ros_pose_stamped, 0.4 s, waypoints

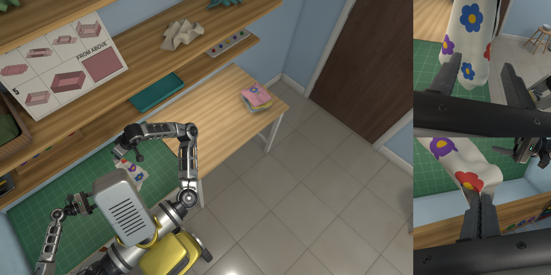R 368 -116 1284, 33 42 -85, -31 90 32, 2. L 393 55 1039, -17 -96 -21, -99 17 0, 54. Base. Camera -280 -73 2303, 38 -32 -86, -68 -73 -3
right_pose: {position: {x: 0.3683, y: -0.1160, z: 1.2841}, orientation: {x: -0.121, y: 0.953, z: 0.194, w: 0.197}}
right_gripper: {position: 0.0022}
left_pose: {position: {x: 0.3933, y: 0.0548, z: 1.0394}, orientation: {x: 0.500, y: -0.596, z: 0.404, w: 0.481}}
left_gripper: {position: 0.0543}
base: {forward: 0.0000, left: 0.0000, turn_left: 0.000}

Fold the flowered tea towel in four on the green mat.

right_pose: {position: {x: 0.3704, y: -0.1180, z: 1.2844}, orientation: {x: -0.023, y: 0.961, z: 0.174, w: 0.215}}
right_gripper: {position: 0.0004}
left_pose: {position: {x: 0.3882, y: 0.0570, z: 1.0406}, orientation: {x: 0.515, y: -0.583, z: 0.416, w: 0.471}}
base: {forward: 0.0001, left: 0.0000, turn_left: 0.000}
